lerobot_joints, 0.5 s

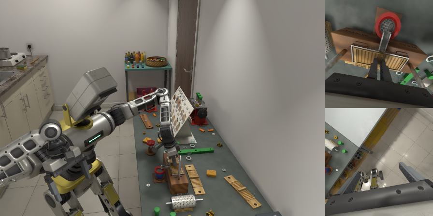R joints 154 71 -105 128 -60 104 -121, 295 -270 331, 29 0 -96, 0 -100 0, 110. L joints 118 61 -125 125 -99 78 103, 394 281 98, 19 16 -97, -65 76 0, 9. Torso joints 355. Base. Camera 848 -631 911, -46 78 -43, 86 52 2
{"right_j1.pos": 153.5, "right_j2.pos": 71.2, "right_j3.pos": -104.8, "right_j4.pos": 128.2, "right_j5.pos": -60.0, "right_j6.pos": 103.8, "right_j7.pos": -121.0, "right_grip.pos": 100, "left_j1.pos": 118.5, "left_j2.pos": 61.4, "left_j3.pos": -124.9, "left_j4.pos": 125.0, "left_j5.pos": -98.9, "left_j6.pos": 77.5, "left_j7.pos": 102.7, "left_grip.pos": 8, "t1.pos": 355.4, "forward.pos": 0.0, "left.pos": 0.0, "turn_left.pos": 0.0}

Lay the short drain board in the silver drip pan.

{"right_j1.pos": 153.5, "right_j2.pos": 71.2, "right_j3.pos": -104.8, "right_j4.pos": 128.2, "right_j5.pos": -60.0, "right_j6.pos": 103.8, "right_j7.pos": -121.0, "right_grip.pos": 100, "left_j1.pos": 118.5, "left_j2.pos": 61.4, "left_j3.pos": -124.9, "left_j4.pos": 125.1, "left_j5.pos": -98.9, "left_j6.pos": 77.6, "left_j7.pos": 102.7, "left_grip.pos": 22, "t1.pos": 355.3, "forward.pos": 0.0, "left.pos": 0.0, "turn_left.pos": 0.0}
